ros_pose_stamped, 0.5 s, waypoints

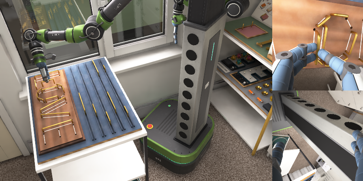R 67 -145 910, -65 27 -71, -76 -20 62, 126, tips 0 -75 146, 12 74 147, -12 74 147. L 490 613 879, -16 9 -98, -85 50 19, 1, tips 0 9 144, 12 -9 146, -12 -9 146. Base. Camera -613 1145 1754, 49 -56 -67, -78 -62 -5
right_pose: {position: {x: 0.0666, y: -0.1446, z: 0.9104}, orientation: {x: 0.686, y: -0.621, z: -0.358, w: 0.126}}
right_gripper: {position: 0.1261}
right_thumb: {thumb_x: 0.0000, thumb_y: -0.0749, thumb_z: 0.1456}
right_index: {index_x: 0.0115, index_y: 0.0736, index_z: 0.1467}
right_middle: {middle_x: -0.0115, middle_y: 0.0736, middle_z: 0.1467}
left_pose: {position: {x: 0.4902, y: 0.6132, z: 0.8787}, orientation: {x: 0.494, y: -0.864, z: -0.081, w: 0.047}}
left_gripper: {position: 0.0010}
left_thumb: {thumb_x: 0.0000, thumb_y: 0.0089, thumb_z: 0.1445}
left_index: {index_x: 0.0115, index_y: -0.0092, index_z: 0.1462}
left_middle: {middle_x: -0.0115, middle_y: -0.0092, middle_z: 0.1462}
base: {forward: 0.0000, left: 0.0000, turn_left: 0.000}

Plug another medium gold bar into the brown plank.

right_pose: {position: {x: 0.0664, y: -0.1444, z: 0.9105}, orientation: {x: 0.686, y: -0.621, z: -0.358, w: 0.126}}
left_pose: {position: {x: 0.4902, y: 0.6147, z: 0.8507}, orientation: {x: 0.495, y: -0.865, z: -0.072, w: 0.041}}
left_gripper: {position: 0.0004}
left_thumb: {thumb_x: 0.0000, thumb_y: 0.0003, thumb_z: 0.1408}
left_index: {index_x: 0.0115, index_y: -0.0013, index_z: 0.1432}
left_middle: {middle_x: -0.0115, middle_y: -0.0013, middle_z: 0.1432}
base: {forward: 0.0000, left: -0.0001, turn_left: 0.000}
